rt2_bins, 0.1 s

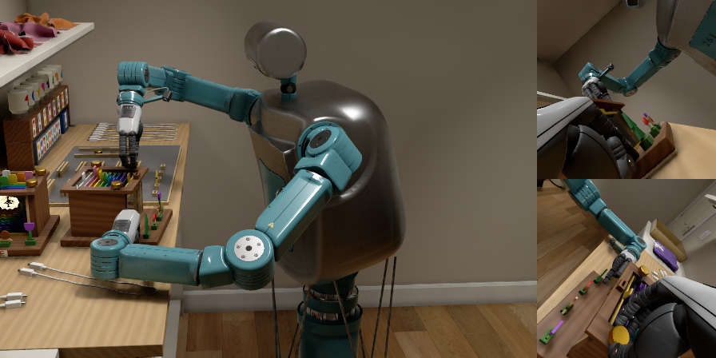R 485 -127 153, 0 -1 -100, 40 92 -1, 17, tips 14 32 124, 24 64 125, 6 63 124. L 511 66 28, -24 -73 -64, 20 60 -77, 0, tips 21 -44 81, 17 -50 125, 6 -44 75. Base. Camera 705 1598 638, -30 -91 -30, -95 31 1

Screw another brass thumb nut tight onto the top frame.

0 128 128 128 129 128 89 250 128 128 128 128 128 128 128 128 128 128 128 128 128 128 128 255 128 128 128 128 128 128 128 128 128 128 128 128
